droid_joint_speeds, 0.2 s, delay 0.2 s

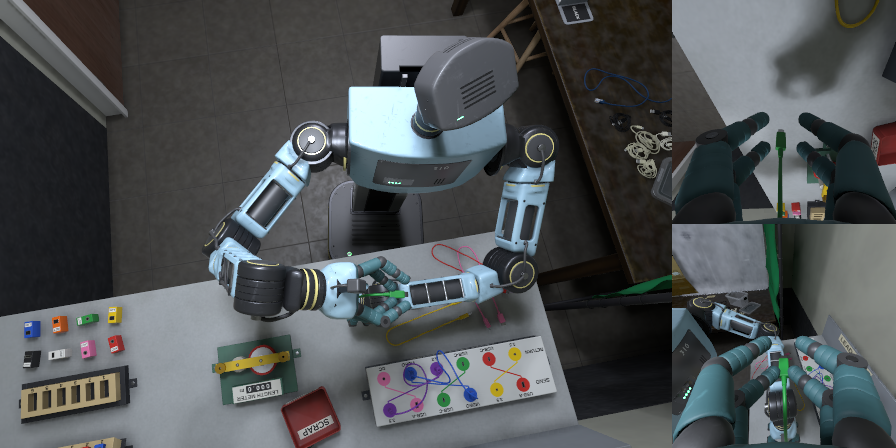R joints 81 40 -25 99 122 -89 74, 402 -92 559, 0 91 -42, 100 0 0, 24, tips 19 -20 131, 19 20 131, -19 12 131, -19 -12 131. L joints 65 1 -77 88 -114 85 84, 398 -138 117, 1 -26 -97, 100 5 0, 29, tips 19 23 131, 19 -23 131, -19 -23 131, -19 22 131. Torso joints 729. Base. Camera 453 -190 1209, -25 0 -97, 0 100 0

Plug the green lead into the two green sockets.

[0.00, 0.00, 0.00, 0.00, 0.00, 0.00, 0.00, 0.78, 0.000, 0.000, 0.000, 0.000, 0.000, 0.000, 0.000, 0.000, 0.000, 0.000, 0.000, 0.000, 0.00, 0.00, 0.00, -0.01, 0.00, 0.00, 0.00, 0.73, 0.000, 0.000, 0.000, 0.000, 0.000, 0.000, 0.000, 0.000, 0.000, 0.000, 0.000, 0.000, 0.000, 0.000, 0.000, 0.00]
